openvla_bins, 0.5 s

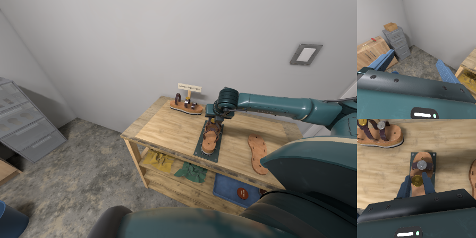R 178 -4 596, 7 29 95, 99 8 -9, 30. L -536 25 111, -51 -30 81, 84 5 54, 110. Base. Head -26 40. Camera 1325, 0 -77 -64

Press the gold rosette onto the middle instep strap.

130 133 134 130 128 128 0 128 128 128 128 128 128 255 128 128 128 128 128
